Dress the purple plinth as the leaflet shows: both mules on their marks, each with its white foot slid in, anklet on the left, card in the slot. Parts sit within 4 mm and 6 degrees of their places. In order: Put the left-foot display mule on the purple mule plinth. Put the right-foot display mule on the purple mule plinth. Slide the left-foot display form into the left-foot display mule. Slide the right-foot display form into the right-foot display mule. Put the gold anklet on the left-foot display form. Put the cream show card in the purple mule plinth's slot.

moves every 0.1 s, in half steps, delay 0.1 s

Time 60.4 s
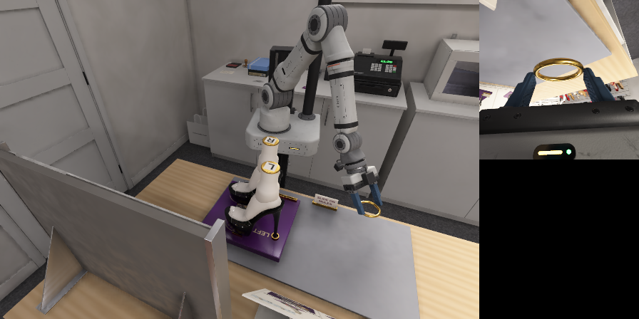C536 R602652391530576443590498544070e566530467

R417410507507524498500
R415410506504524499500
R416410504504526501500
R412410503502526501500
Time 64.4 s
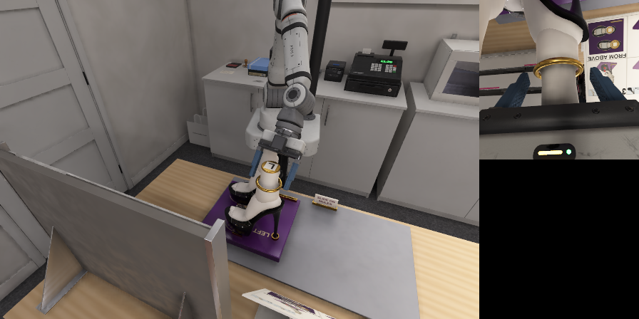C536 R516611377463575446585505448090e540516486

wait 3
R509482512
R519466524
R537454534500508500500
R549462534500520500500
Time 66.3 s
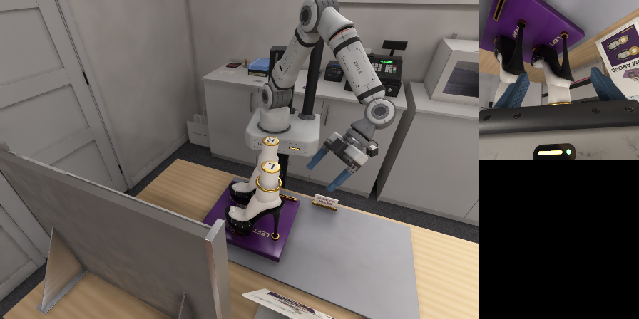C536 R555620389438576482530502405090e562526472

R545558535499540497500
R542560536499540497500
R542562538501538498500
R542562538501538498500
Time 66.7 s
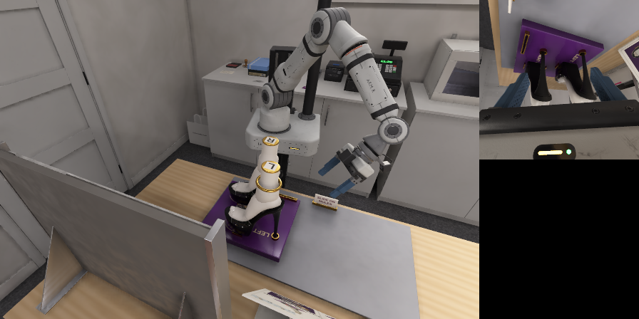C536 R564631396436577498503500400090e569533465

R541560540499540497500
R539560539499540497500
R538558537499536497500
R533552533501532498500
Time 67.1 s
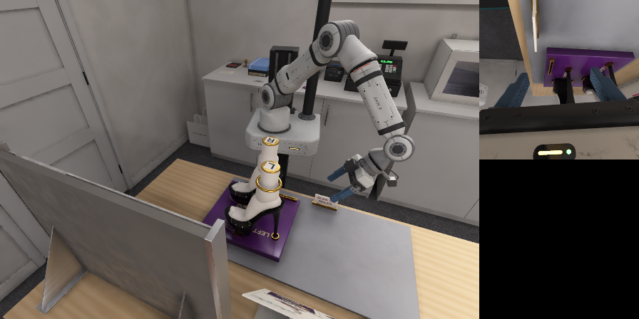C536 R572644404439578515476500403090e575541459

R525540526501524498500
R517528519500518500500
R509514510
hold
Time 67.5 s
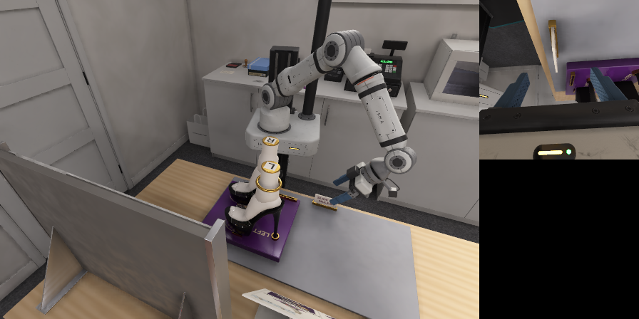C536 R578652409443578526459500409090e578546455

hold
R500498500
hold
hold
R495518502501500498460
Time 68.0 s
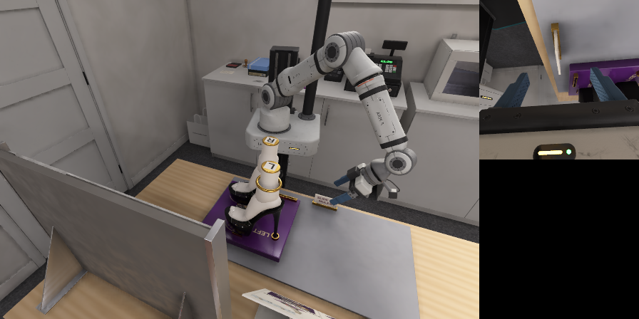C536 R578653409443578527458500409090e579547455

R490536505499502497460
R487550508498502499460
R487548506498500499460
R487546506500500500460
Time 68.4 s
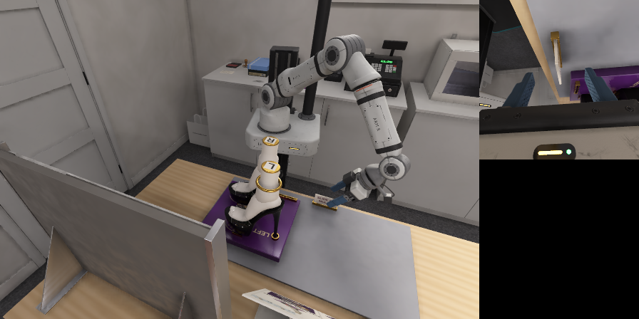C536 R577660410444578526457500410070e579549453

R490538505500500500461
R492522504
R497508501
hold
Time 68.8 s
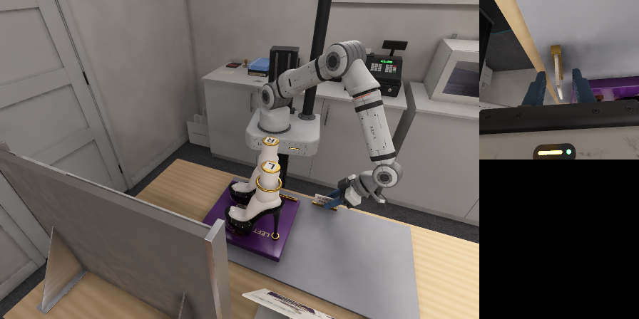C536 R575667411444578527457500410034e579552451

hold
hold
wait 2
R502500501500500500474
hold
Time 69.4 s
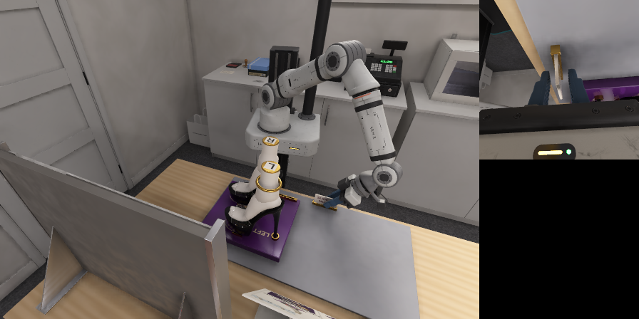C536 R575667411444578526457500410026e579552451

hold
hold
hold
hold
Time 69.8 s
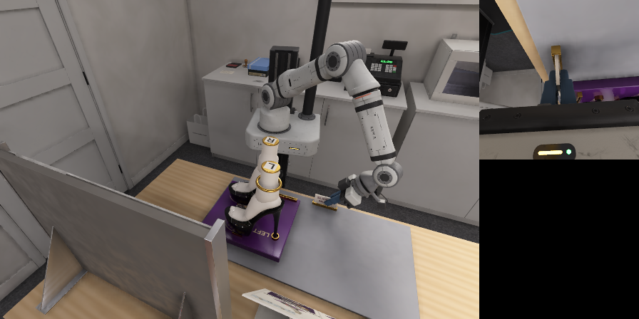C536 R575667411444578526457500410003e580552451

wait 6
R498488499
R498468499
R490446503501500498500
R473432505499500497500
